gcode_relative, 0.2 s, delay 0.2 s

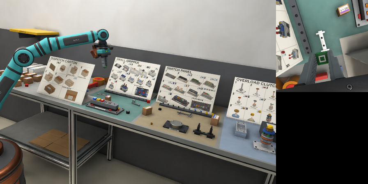R 700 -579 245, 0 -17 -99, -100 0 0, 23. Base. Camera -656 -1514 601, 86 40 -32, 45 -89 9

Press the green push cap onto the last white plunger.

G91 G1 X-30.5 Y-37.7 Z-4.9 A0.0 B0.0 C0.0 S0.0
